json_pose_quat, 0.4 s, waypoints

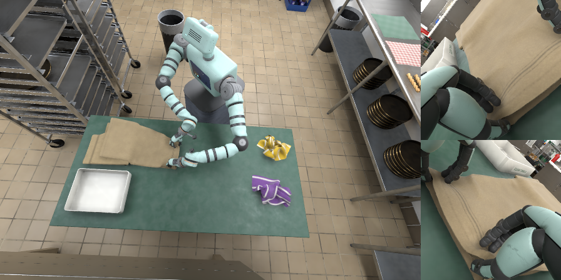R 482 206 17, 13 12 -98, 95 -29 9, 19, tips 13 23 105, 18 53 106, 3 55 105. L 573 302 16, 8 -7 -99, -72 69 -11, 20, tips 13 -23 104, 17 -55 105, 3 -55 105. Base. Camera 687 675 1147, -32 -29 -90, -76 64 7
{"right": {"position": [0.482, 0.206, 0.017], "rotation": [0.009, -0.798, -0.596, -0.089], "gripper": 0.019, "thumb": [0.013, 0.023, 0.105], "index": [0.018, 0.053, 0.106], "middle": [0.003, 0.055, 0.105]}, "left": {"position": [0.573, 0.302, 0.016], "rotation": [0.021, -0.392, 0.918, -0.048], "gripper": 0.020, "thumb": [0.013, -0.023, 0.104], "index": [0.017, -0.055, 0.105], "middle": [0.003, -0.055, 0.105]}, "base": [0.000, 0.000, 0.000]}

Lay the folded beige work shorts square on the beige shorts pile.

{"right": {"position": [0.487, 0.205, 0.015], "rotation": [0.011, -0.800, -0.595, -0.082], "gripper": 0.002, "thumb": [0.012, 0.032, 0.104], "index": [0.017, 0.041, 0.105], "middle": [0.003, 0.049, 0.105]}, "left": {"position": [0.578, 0.299, 0.013], "rotation": [0.019, -0.391, 0.919, -0.044], "gripper": 0.007, "thumb": [0.013, -0.029, 0.105], "index": [0.017, -0.047, 0.105], "middle": [0.003, -0.047, 0.105]}}
